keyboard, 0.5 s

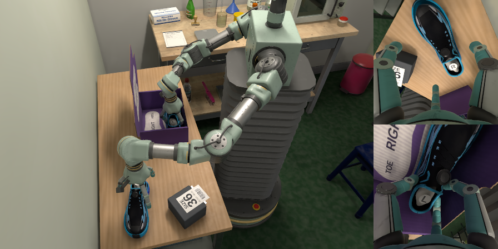R -61 1012 1003, 11 99 7, 98 -12 13, 49, tips 0 -46 147, 19 11 144, -24 17 146. L -184 951 568, 0 100 -3, -100 0 2, 142, tips 0 79 147, 68 -40 147, -68 -40 146. Base. Camera 1941, 0 72 69, 100 1 0

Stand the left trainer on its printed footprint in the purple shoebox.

R> a2 f1 x14 thumb 0 -9 2 index 2 5 2 middle -4 7 2 L> a2 f15 q1 x16 thumb 0 -10 0 index -9 5 0 middle 9 6 0
